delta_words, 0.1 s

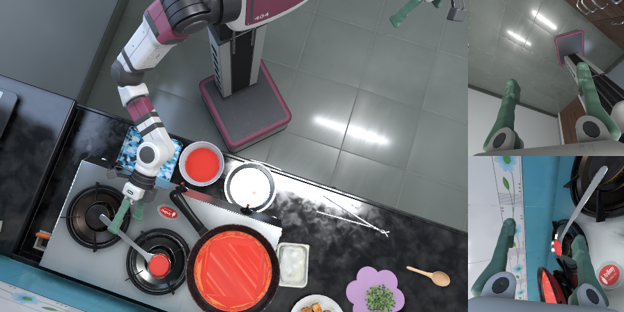R -295 963 -34, -40 36 -85, 28 93 26, 100. L 435 764 469, 0 100 0, -90 0 -44, 100. Camera 1201, 0 99 15, 100 0 0

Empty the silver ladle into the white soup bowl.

R down 3 away 3 tipleft 1 L right 0
